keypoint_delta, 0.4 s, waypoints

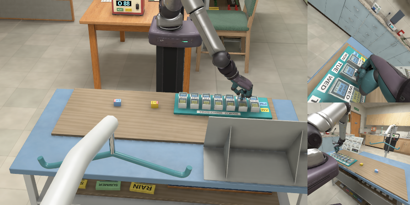R 410 968 1504, 1 100 1, 99 -1 -11, 0, tips 21 44 80, 18 47 124, 6 44 75, -10 40 66, -22 38 60. Base. Camera 1037, 0 55 83, 100 0 0

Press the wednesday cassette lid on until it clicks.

R451499506498500498498501498t500500500i499502501m500500501r500500501l500500500 B500500500
